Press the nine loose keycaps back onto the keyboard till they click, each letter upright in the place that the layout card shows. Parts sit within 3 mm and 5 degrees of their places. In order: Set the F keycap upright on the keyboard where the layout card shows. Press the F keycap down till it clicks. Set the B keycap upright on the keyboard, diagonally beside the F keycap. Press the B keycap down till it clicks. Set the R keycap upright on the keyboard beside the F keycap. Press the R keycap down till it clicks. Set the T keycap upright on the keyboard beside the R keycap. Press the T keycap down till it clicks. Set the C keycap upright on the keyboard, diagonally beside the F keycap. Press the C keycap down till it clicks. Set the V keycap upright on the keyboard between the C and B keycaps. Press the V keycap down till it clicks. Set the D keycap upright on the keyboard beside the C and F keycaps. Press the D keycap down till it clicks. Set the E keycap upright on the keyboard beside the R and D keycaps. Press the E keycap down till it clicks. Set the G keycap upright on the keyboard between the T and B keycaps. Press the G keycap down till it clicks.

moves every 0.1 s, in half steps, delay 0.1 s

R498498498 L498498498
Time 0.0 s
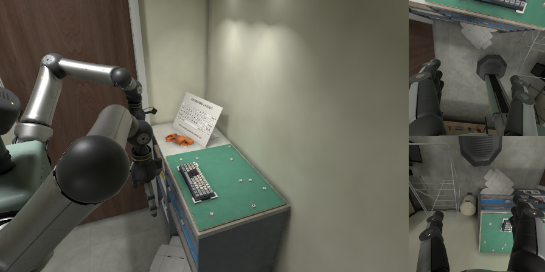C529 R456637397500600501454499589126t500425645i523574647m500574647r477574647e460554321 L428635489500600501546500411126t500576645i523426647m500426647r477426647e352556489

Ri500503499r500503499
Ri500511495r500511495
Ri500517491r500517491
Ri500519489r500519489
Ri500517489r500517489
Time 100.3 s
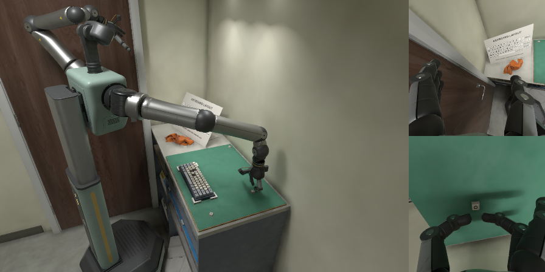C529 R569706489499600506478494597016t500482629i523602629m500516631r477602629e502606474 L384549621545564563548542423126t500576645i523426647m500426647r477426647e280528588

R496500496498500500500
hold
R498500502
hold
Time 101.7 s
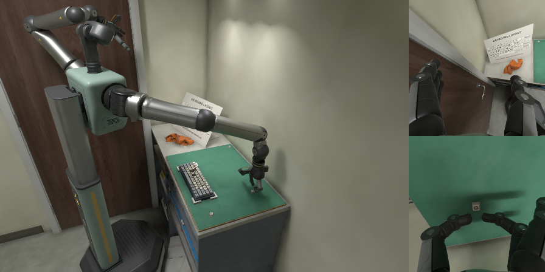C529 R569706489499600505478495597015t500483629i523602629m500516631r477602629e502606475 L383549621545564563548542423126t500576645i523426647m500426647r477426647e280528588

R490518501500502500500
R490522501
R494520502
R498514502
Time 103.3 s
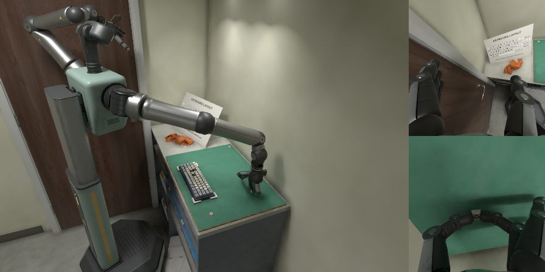C529 R568713489499600505478495598009t500485629i523597634m500512631r477597634e501610477 L383549621545564563548542423126t500576645i523426647m500426647r477426647e280528588

R498496500i500495504r500495504
hold
R496494500
R496492500
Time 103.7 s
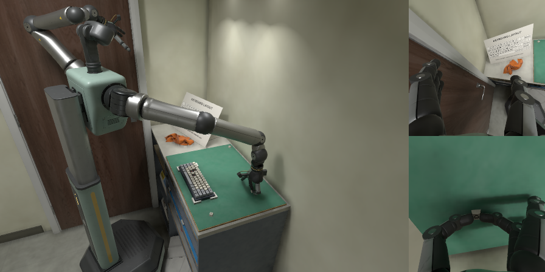C529 R568712490499600505478495598009t500485629i523593637m500512631r477593637e501609476 L383549621545564563548542423126t500576645i523426647m500426647r477426647e280528588

R498492500
R494490502500498500500
R486486503500494500500
R471484508500484500500
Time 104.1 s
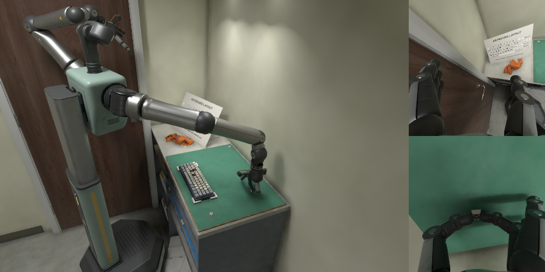C529 R567710490499600505476495597009t500485629i523592638m500512631r477592638e501607473 L383549621545564563548542423126t500576645i523426647m500426647r477426647e280528588

R452482518502472502500
R430478526502460502500
R411476535500450500500
R399478538500442500500
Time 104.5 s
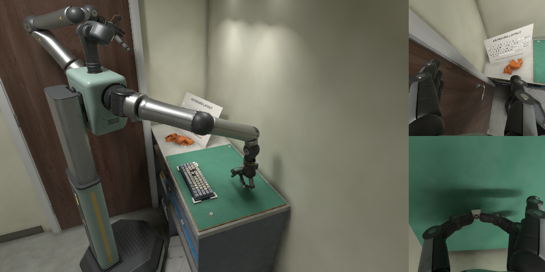C529 R553706495498600504450495586009t500485629i523592638m500512631r477592638e498602459 L383549620545564563548542423126t500576645i523426647m500426647r477426647e280528588

R396480542502438502500
R396482542502438504500
R398484542500440502500
R398486540500440502500
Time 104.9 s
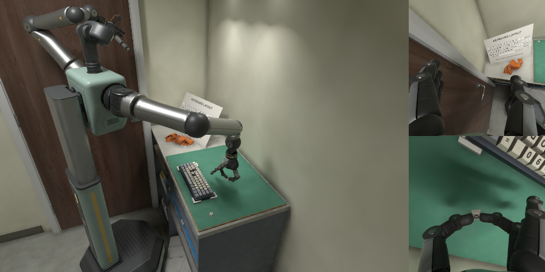C529 R531702504496600503416495554009t500485629i523592638m500512631r477592638e494599450 L383549621545564563548542423126t500576645i523426647m500426647r477426647e280528588

R396486542502438502500e498490494
R398488540502440502500
R398490540500440502500
R401494538500440502500
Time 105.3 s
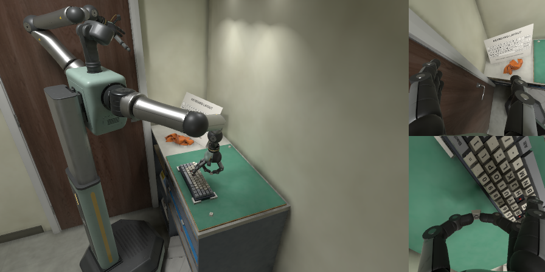C529 R509700513495600500401495510009t500485629i523592638m500512631r477592638e494598449 L383549621545564563548542423126t500576645i523426647m500426647r477426647e280528588

R403496538500440502500
R415502533500448502500
R430508526500460502500
R450510518502472502500e510502525
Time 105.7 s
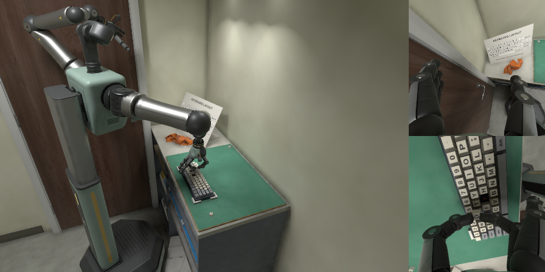C529 R490700520495600498404495471009t500485629i523592638m500512631r477592638e497599456 L383549621545564563548542423126t500576645i523426647m500426647r477426647e280528588

R475512510502484500500
R490508503
hold
R498500498500500500500
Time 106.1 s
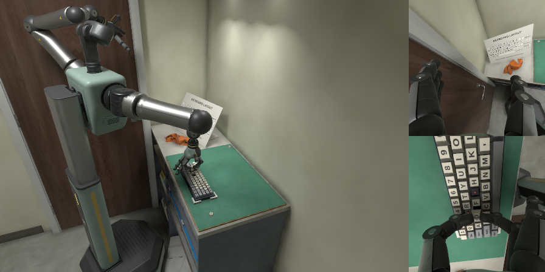C529 R487702522495600498407495464009t500485629i523592638m500512631r477592638e498599458 L383549621545564563548542423126t500576645i523426647m500426647r477426647e280528588

hold
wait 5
R498502498
R496506498
R496510498
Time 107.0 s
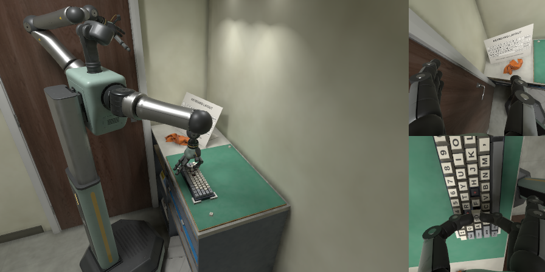C529 R487703522495600498407495464009t500485629i523592638m500512631r477592638e498600458 L383549621545564563548542423126t500576645i523426647m500426647r477426647e280528588

R498512500
R498510500
R498506498
hold
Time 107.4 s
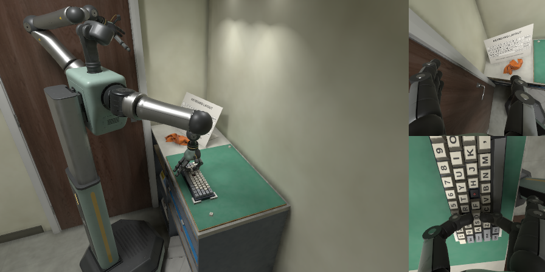C529 R487705522495600498407495464009t500485629i523592638m500512631r477592638e498601458 L383549621545564563548542423126t500576645i523426647m500426647r477426647e280528588

Rm500497499
Rt500501500m500499500
Rt500499500i500501500m500503501r500501500
Rt500498500m500504501
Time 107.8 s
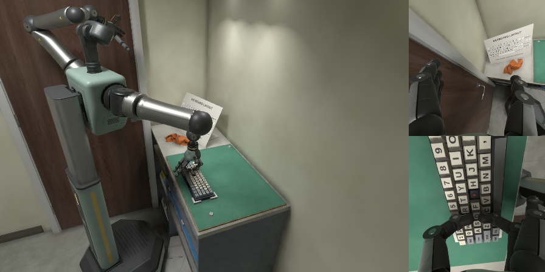C529 R487705521495600498407495464006t500486629i523592637m500510630r477592637e498601458 L383549621545564563548542423126t500576645i523426647m500426647r477426647e280528588

hold
Rt500498500i500504497m500503500r500504497
Ri500504497r500504497
hold
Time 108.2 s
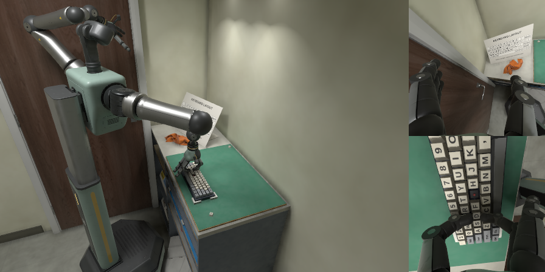C529 R487705521495600498407495464012t500484629i523593637m500514631r477593637e498601458 L383549621545564563548542423126t500576645i523426647m500426647r477426647e280528588

Ri500504497r500504497
Ri500504496r500504496
Ri500504496r500504496
Ri500504497r500504497
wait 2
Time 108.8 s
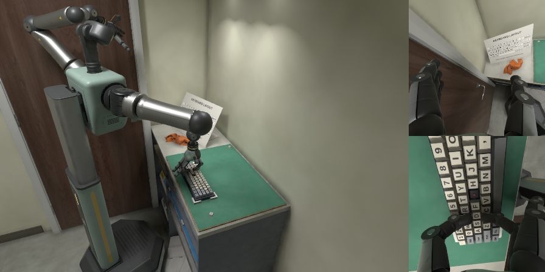C529 R487705521495600498407495464013t500484629i523598634m500514631r477598634e498601458 L383549621545564563548542423126t500576645i523426647m500426647r477426647e280528588

R496496500i500504496r500504496
R494492500t500502500i500504496m500498500r500504496
Rt500505500m500495500
Rm500495500
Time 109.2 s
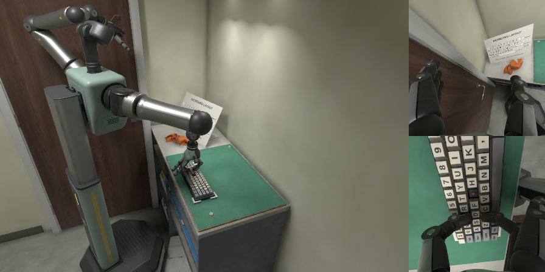C529 R486705522495600498407495464010t500485629i523598633m500513631r477598633e498600458 L383549621545564563548542423126t500576645i523426647m500426647r477426647e280528588

Rt500504500m500495500
Rt500504500m500495500
R498498500t500504500m500495500
Rt500504500m500495500
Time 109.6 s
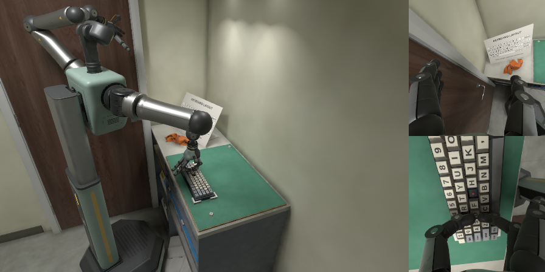C529 R486704522495600498407495464000t500490629i523598633m500507631r477598633e498601458 L383549621545564563548542423126t500576645i523426647m500426647r477426647e280528588

Rt500504500
R498500498t500500499m500497498
R498504498t500502498i500502499m500495497r500502499
R498510498i500500499r500500499
R500512500i500499501r500499501
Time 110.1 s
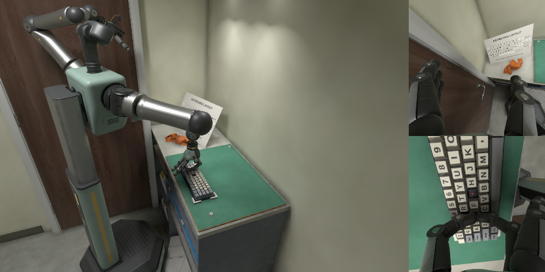C529 R486705522495600498407495464000t500491629i523599632m500505631r477599632e498601459 L383549621545564563548542423126t500576645i523426647m500426647r477426647e280528588

R500514500i500497503r500497503
R498520498i500494505r500494505
R498522498i500497502r500497502
R498522498
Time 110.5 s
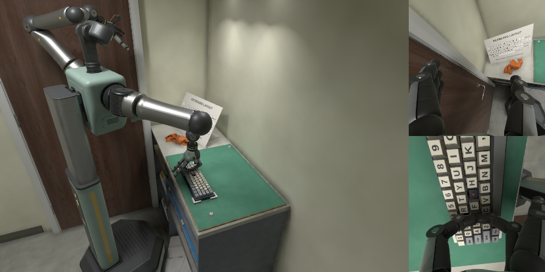C529 R486706522496600499407496464000t500492626i523595636m500505628r477595636e498601459 L382549621545564563548542423126t500576645i523426647m500426647r477426647e280528588

Rt500501502i500500499r500500499
Ri500497502r500497502
hold
R498516498
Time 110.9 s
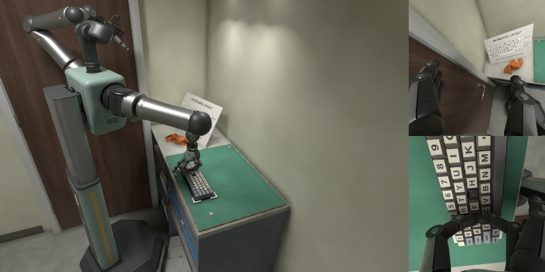C529 R486706522496600499407496464000t500492626i523593637m500505628r477593637e498601459 L382549621545564563548542423126t500576645i523426647m500426647r477426647e280528589

R500498500500502502500
R507478509500506502500m500496501
R529470536502516502500t500499501i500502498m500500501r500502498
R551472562506528504500t500495501i500508494m500506500r500508494
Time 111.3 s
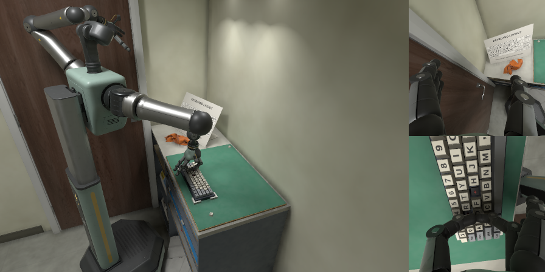C529 R489703525494600500405495470000t500491629i523591638m500505631r477591638e498600460 L383549621545564563548542423126t500576645i523426647m500426647r477426647e280528588

R568482580510536505500t500492501i500511492m500510500r500511492e515492543
R577490588510540503500t500492501m500510500e516492553
R580496585510542503500t500495500i500505496r500505496
R582498581512542501500
